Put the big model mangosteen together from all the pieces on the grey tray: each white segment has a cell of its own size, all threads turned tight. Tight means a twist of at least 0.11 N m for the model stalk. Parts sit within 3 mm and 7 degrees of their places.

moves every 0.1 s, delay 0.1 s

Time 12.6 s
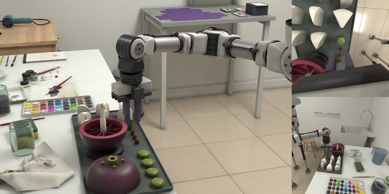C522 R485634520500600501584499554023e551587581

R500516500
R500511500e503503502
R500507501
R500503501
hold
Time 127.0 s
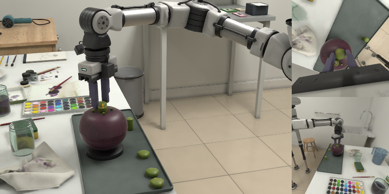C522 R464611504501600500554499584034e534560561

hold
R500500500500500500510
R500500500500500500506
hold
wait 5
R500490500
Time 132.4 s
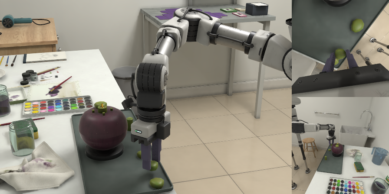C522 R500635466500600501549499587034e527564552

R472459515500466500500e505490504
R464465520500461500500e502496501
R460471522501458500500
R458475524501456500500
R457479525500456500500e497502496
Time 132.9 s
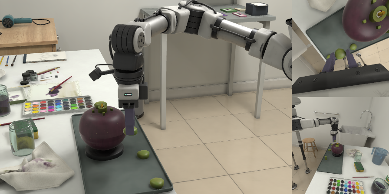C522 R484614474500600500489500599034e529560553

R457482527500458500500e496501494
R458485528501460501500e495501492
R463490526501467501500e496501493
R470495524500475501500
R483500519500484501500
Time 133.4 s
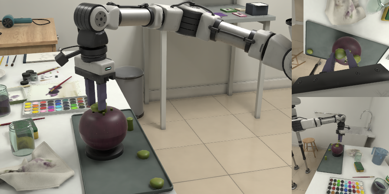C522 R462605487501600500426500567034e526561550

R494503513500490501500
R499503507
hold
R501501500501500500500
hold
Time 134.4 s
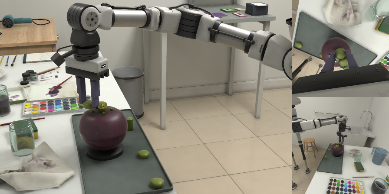C522 R458607493500600501416499554034e526563551

R500504501
R500502500
R500501500
hold
R500501500
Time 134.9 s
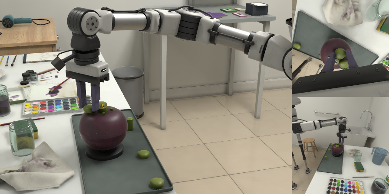C522 R458610493500600501416499554034e526564552

hold
R500501500
hold
R500502500
R500502500
R500503500
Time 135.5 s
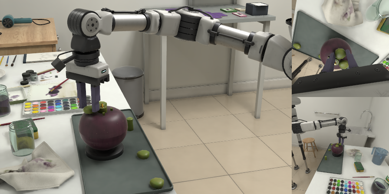C522 R458611493500600501416499554034e526565552

R500503500
hold
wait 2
R500500500500500500510
R500500500500500500505
hold
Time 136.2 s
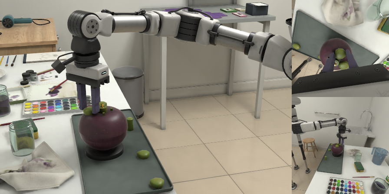C522 R458611493500600501416499554034e526565552

hold
hold
hold
hold
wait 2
R501491499500495500500e501493499
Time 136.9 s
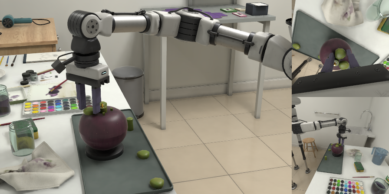C522 R458611493500600501416499554039e526565552

R505481499500490500500e502490500
R515476498500482500500e506487505
R527480496500475499500
R539493493500465499500
R548509492500458500500e515509525
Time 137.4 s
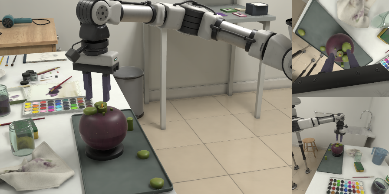C522 R466603492500600501403500525039e529561554

R551523492500454500500e515517526
R549532492500453499500e512521521
R541536493500458498500e510525518
R533537495500466499500e507523512
R521531496499476499500
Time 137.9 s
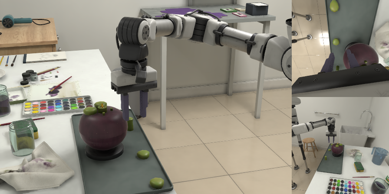C522 R490617489500600501414500448039e535570566

R511522498499486499500
R504512500500494499500
R501504500500498500500
hold
hold
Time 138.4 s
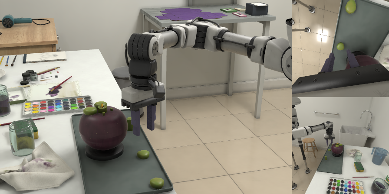C522 R494625488500600500426500433039e537576568

R500515500
R500530500
R500533500
R500526500e499510501
R500520500
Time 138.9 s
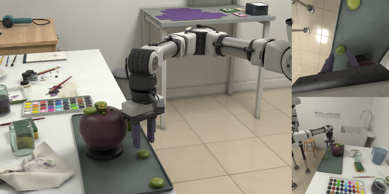C522 R494636488500600500426500433039e537582569

R500516500
R500511500
R500507500
hold
hold
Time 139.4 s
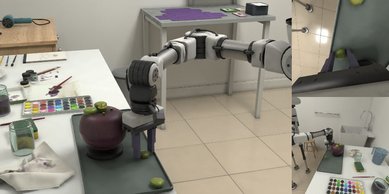C522 R494642488500600500426500433039e537585569

hold
R500500500500500500493
hold
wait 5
R500500500501500500493
hold
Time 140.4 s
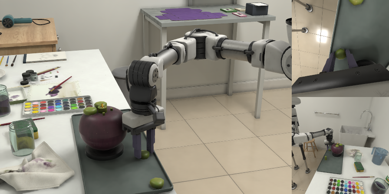C522 R494642488500600500426500433033e537585569

R500500500500500500500
R500496500500504500500
R499490500500512500500
R498481498500523500500
R496474497499534500500e496486497
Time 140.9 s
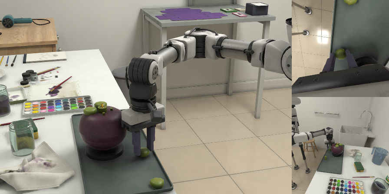C522 R494639488500600501418501443033e537584568

R494472495500543500500
R492472494500548500500e494482493
R491474493500550500500e493483491
R489475493500551500500e493482490
R488477492500551500500e492483488
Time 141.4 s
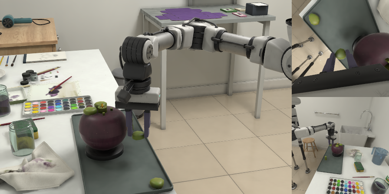C522 R490625485500600501402500522033e534576565

R487479492500550500500e492483487
R486480492500550500500e494483489
R485480493500551501500e494483488
R483481494500551501500e494483487
R481482494500551500500e494484486
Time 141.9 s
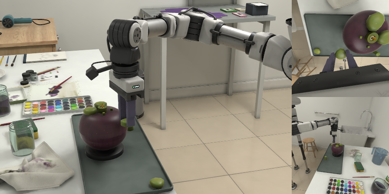C522 R483613481500600501459499591033e530567559

R480483497500551500500e495484486
R477484501500551501500e496484487
R477488507500548501500e498487491
R479494516500544500500e501492498
R485498519500536500500e504496504
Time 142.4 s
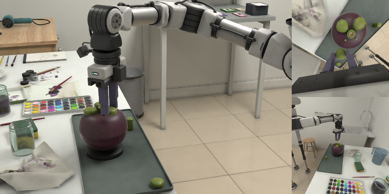C522 R472606481500600501547499588033e528558552

R491501518500526501500e505498507
R496502512500516501500
hold
R500501501
hold
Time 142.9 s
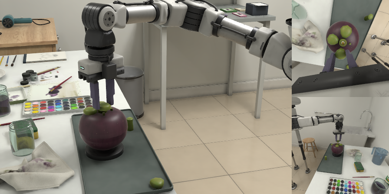C522 R468606488500600501574500567033e530557554

R500500500
R500502500
R500506500500501500500
R500509500
R499508500
R499505500
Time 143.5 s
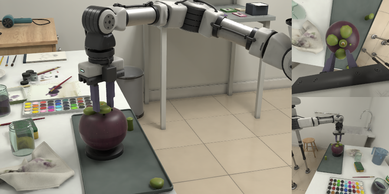C522 R468608488500600501575500566033e530558554

R500503500
hold
R500501500
hold
hold
R500501500
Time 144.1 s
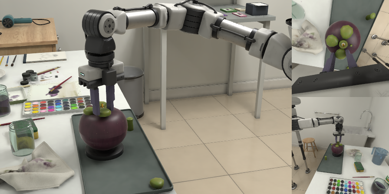C522 R468610488500600501575500566033e529560554

hold
R500502500
R500502500
R500502500
R500503500
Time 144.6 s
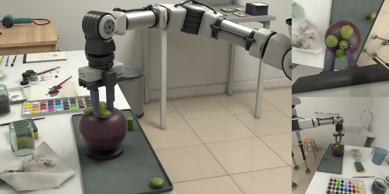C522 R468611488500600501575500566033e529560555

hold
hold
hold
R500500500500500500510
R500500500500500500507
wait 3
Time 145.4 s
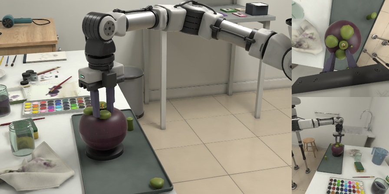C522 R468612488500600501575500566035e529560555

hold
hold
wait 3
R503493497500501500500
R508486492500503500500
R520486480500507500500e501488496
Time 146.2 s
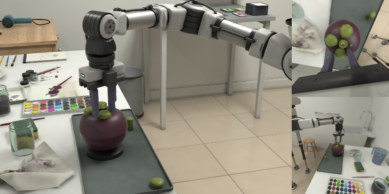C522 R469610487500600501575500566040e529560555

R532492468500510500500e501487495
R539502461500513500500e498490492
R542510459500516500500e496494490
R542518459500517499500e493498487
R540523460499516499500e491500484
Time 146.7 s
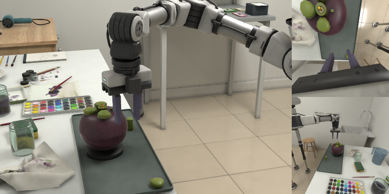C522 R487610469499600501588500547040e529555551

R535526464499514500500
R530527471500511500500
R520524481500507499500
R510520491499505500500
R503511496
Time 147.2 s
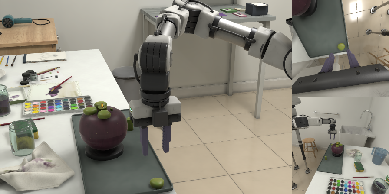C522 R503623455500600501596499528040e524556543

hold
R500500500
hold
R500502500
R500515500
R500528501e497511499
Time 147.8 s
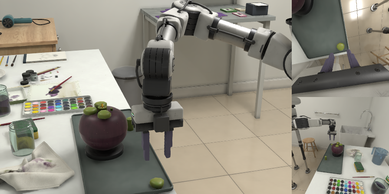C522 R503625454500600500596500527040e524558543

R500531501e497512499
R500526500e497510498
R500520500e497510498
R500516500
R500511500
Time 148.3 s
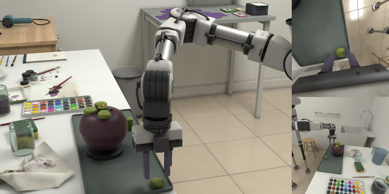C522 R503639455500600500596500527040e522564542

R501507500
R500503500
hold
hold
R500500500
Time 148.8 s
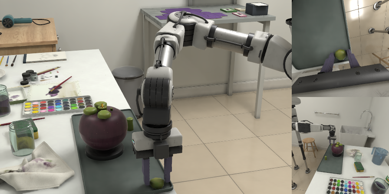C522 R503642455500600500596500527040e522566542

R500500500500500500493
hold
hold
hold
R500500500500500500493
hold
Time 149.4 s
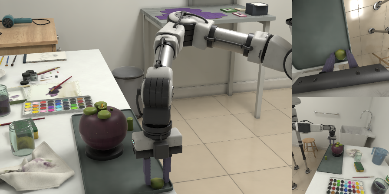C522 R503642455500600500596500527035e522566542

R500499500500499500500
R499495502500492500493
R497490505500483500504
R494485510500471500500e505495508
R491483514501460499500e506495511
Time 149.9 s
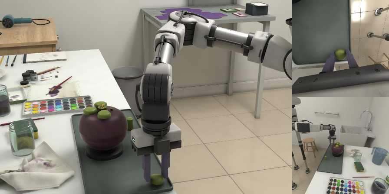C522 R502639456500600500590500543035e522566543

R490482517501453499500e507498514
R489484517500450500500e507500514
R490485516500449500500e507501514
R490486515500448500500e506503512
R491487515500448500500e505502509
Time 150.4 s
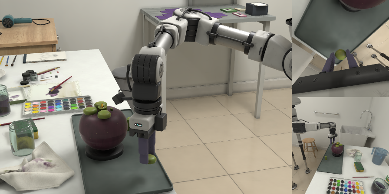C522 R497630464500600500524500597035e526565550

R491487515500448500500e505502509
R491488515501448500500e505502509
R491488515501449500500e504503507
R491489514500449499500e504503507
R491488514500448499500e504503507
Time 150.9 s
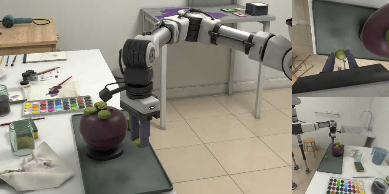C522 R492624472500600501435500576035e528566555

R491489514500448500500e504504507
R491489514500448500500e504504507
R491489515500448500500e504504507
R491488515500448500500e504501506
R491489516500448500500e504502506
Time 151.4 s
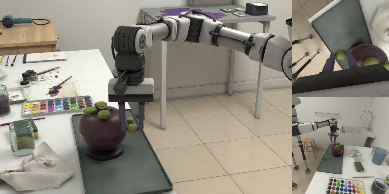C522 R487617480501600500400501491035e530568559

R490489515500448500500e503503505
R490489516500448500500e503503505
R489488516500449500500e503500504
R489488518500449500500e506490505
R488487519500449500500e507485505
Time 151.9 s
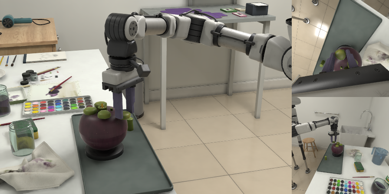C522 R481611488501600501449501414035e532569561

R488487519500452501500e506493506
R489489518500458501500e504499505
R491494515500468500500e503501504
R493497511500478500500
R496499506500489500500
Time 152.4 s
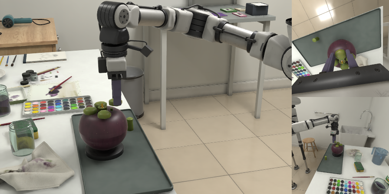C522 R476606497500600501521501402035e535566564

hold
hold
hold
R500504500500499500500
R500508500
R500509500500500501500
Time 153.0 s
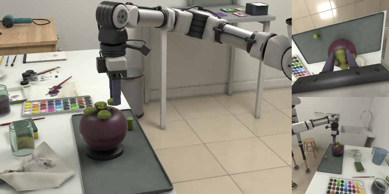C522 R475607498500600501527501404035e535567564

R500507500
R500504500
R500502500
R500501500
R500501500
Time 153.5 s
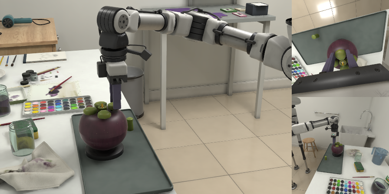C522 R475610498499600501527501404035e535568565

hold
R501501500
hold
R500501500
R500502500
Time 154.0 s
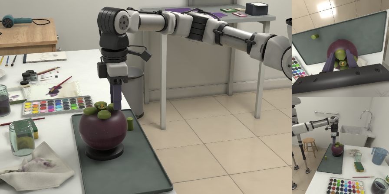C522 R475610498499600501527501404035e535569565

R500502500
R500502500
R500503500
hold
hold
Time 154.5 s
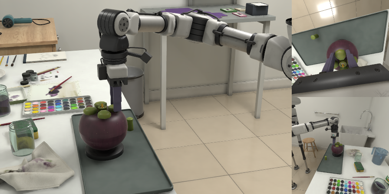C522 R475612498499600501527501404035e535569565

hold
R500500500500500500510
R500500500500500500505
hold
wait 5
R501490504
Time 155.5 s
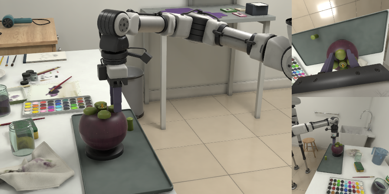C522 R475612498499600501527501404040e535570565

R502482510
R506481527e515488514
R510489543500500499500e529481525
R513505553500501499500e536489531
R514521554e537506532
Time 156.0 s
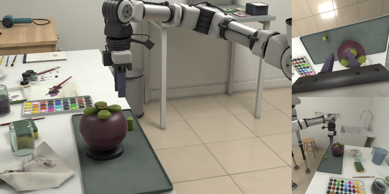C522 R478605512500600501527501404040e541564571

R511535545e529519526
R508540532500500499500e520523518
R504535517e511519510
R502526507e504513504
R501514502
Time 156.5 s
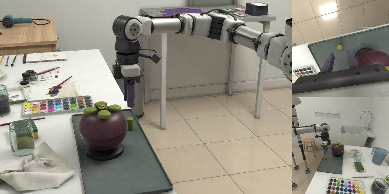C522 R482622529501600500526500403040e555572583

R500504501
hold
hold
R500506500500500500488
R500513500
R500519500
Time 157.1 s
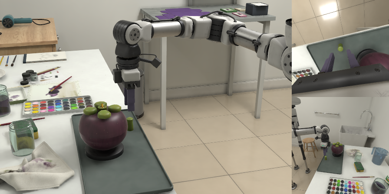C522 R482625530501600501526501403040e555574584

R500520499
R500519499e501507501
R500518500
R500515500
R500512500
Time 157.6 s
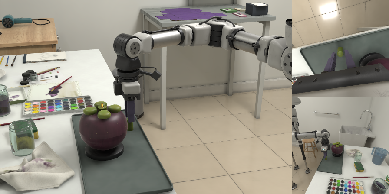C522 R482635530501600501526501403028e555579584

R500508500
R500505500
hold
hold
R500500500
